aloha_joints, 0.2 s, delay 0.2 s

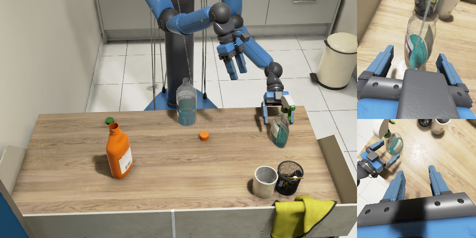R joints -39 42 83 0 -95 169, 597 202 316, 39 31 -86, 75 -66 10, 50. L joints 28 4 80 47 -35 -56, 610 388 70, 88 -1 -47, -1 -100 0, 94. Torso joints 690. Camera 1665 -28 1169, -70 0 -71, 3 100 -2
[0.482, 0.075, 1.395, 0.817, -0.613, -0.969, 1.00, -0.679, 0.734, 1.443, -0.001, -1.651, 2.946, 0.53, 0.690]

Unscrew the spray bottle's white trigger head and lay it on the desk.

[0.447, 0.173, 1.229, 0.880, -0.537, -1.035, 1.00, -0.679, 0.734, 1.444, -0.001, -1.651, 2.946, 0.53, 0.690]
